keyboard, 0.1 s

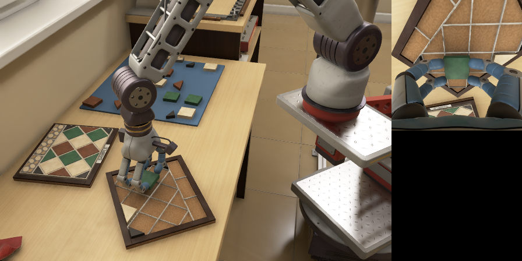R -125 633 673, 1 100 1, -41 1 -91, 40, tips 19 -28 131, 18 28 130, -18 28 130, -18 -27 130. Base. Camera 670, 0 59 81, 100 0 0

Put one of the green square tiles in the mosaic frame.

> x15
